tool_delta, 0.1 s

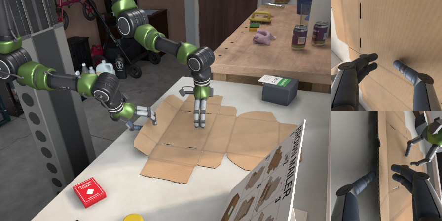R -103 561 912, 74 62 26, 67 -72 -20, 33, tips 0 -32 145, 12 17 146, -12 19 146. L 83 579 916, -11 85 -51, 18 52 83, 33, tips 0 23 143, 12 -28 146, -12 -28 146. Base. Camera 607, -4 49 87, 100 8 0

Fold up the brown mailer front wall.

R508509502505503485510t500500501i500510500m500508501 L501502508502500500509t500509503i500500500m500500500 B500500500
